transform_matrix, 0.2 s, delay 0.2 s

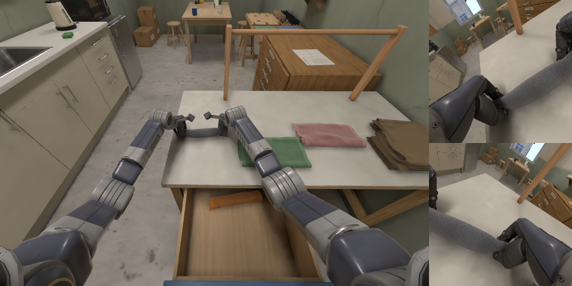R 728 -30 818, 5 16 -99, 100 1 5, 8, tips 14 28 124, 22 51 126, 5 51 126, -13 48 123, -28 88 110. L 718 150 816, 6 -16 -99, -100 -1 -5, 6, tips 15 -28 124, 22 -49 125, 5 -49 125, -13 -48 122, -28 -48 109. Base. Head 0 48. Camera 111 0 1414, 67 0 -74, 0 -100 0
right matrix: -0.017 0.999 0.052 0.728 0.987 0.009 0.160 -0.030 0.159 0.054 -0.986 0.818; gripper: 0.008; thumb: 0.014 0.028 0.124; index: 0.022 0.051 0.126; middle: 0.005 0.051 0.126; ring: -0.013 0.048 0.123; little: -0.028 0.088 0.110
left matrix: 0.001 -0.998 0.056 0.718 -0.987 -0.010 -0.158 0.150 0.158 -0.055 -0.986 0.816; gripper: 0.006; thumb: 0.015 -0.028 0.124; index: 0.022 -0.049 0.125; middle: 0.005 -0.049 0.125; ring: -0.013 -0.048 0.122; little: -0.028 -0.048 0.109
base: 0.000 0.000 0.000
head: 0.000 0.838

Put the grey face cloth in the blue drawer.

right matrix: -0.016 0.999 0.046 0.727 0.987 0.009 0.158 -0.032 0.157 0.048 -0.986 0.819; gripper: 0.000; thumb: 0.021 0.074 0.101; index: 0.017 0.023 0.111; middle: 0.006 0.035 0.118; ring: -0.012 0.047 0.122
left matrix: -0.006 -0.999 0.044 0.716 -0.987 -0.001 -0.158 0.151 0.158 -0.045 -0.986 0.817; gripper: 0.000; thumb: 0.021 -0.073 0.101; index: 0.017 -0.024 0.111; middle: 0.005 -0.036 0.118; ring: -0.012 -0.047 0.121
head: 0.001 0.838
